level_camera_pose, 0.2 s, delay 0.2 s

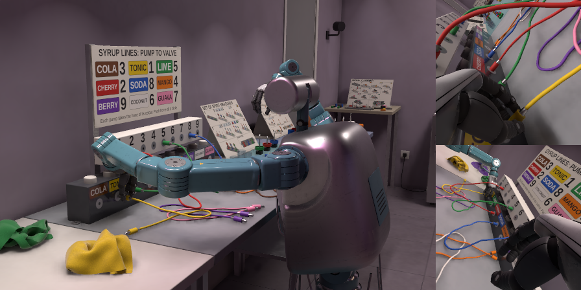R 187 232 2063, -16 98 -12, -87 -19 -45, 25, tips 15 27 125, 24 66 125, 6 67 126. L -302 460 1592, -12 98 14, -37 9 -92, 10, tips 17 -34 125, 25 -58 125, 4 -58 125. Base. Camera 520, 0 18 98, 100 0 0
R547558766484598488413481455025t500500500i500500500m500500500 L424615648488598514463509408010t500500500i500500500m500500500 B500500500

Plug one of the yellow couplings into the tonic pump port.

R547558766484598488413481455024m500499500 L429613647488598515459509409000t500470487i496515494m501514492
